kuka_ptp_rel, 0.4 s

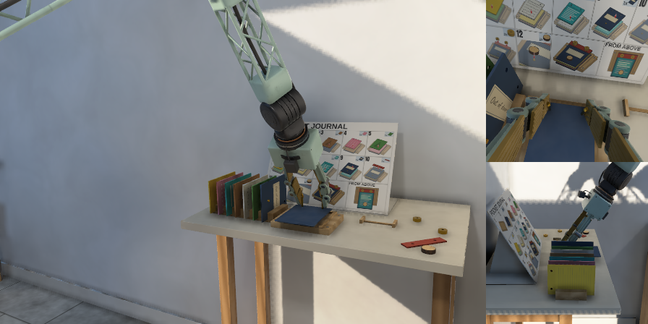R joints 21 54 96 -78 -13 60, 996 -299 72, 57 1 -82, 1 -100 0, 69. Torso joints 157. Base. Camera -139 -732 423, 85 50 -19, 50 -87 -4

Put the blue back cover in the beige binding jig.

PTP_REL {A1 -0.06, A2 0.32, A3 0.46, A4 5.79, A5 0.04, A6 -5.48}
GRIP(49.7)
